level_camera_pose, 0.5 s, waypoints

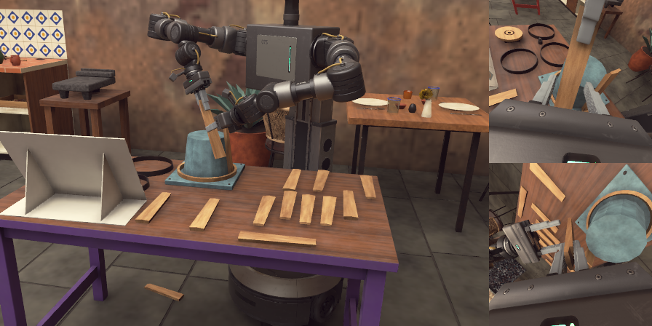R -137 351 1621, 32 88 -36, -60 48 64, 13. L -94 409 1572, -60 48 64, 72 -1 69, 54. Base. Camera 1380, 1 33 95, 100 -2 0
R466588655532588464440548564013 L477602643440548564572499569054 B500500500

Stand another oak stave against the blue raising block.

R479596657517597483426524562000 L478611626450569553538463585054
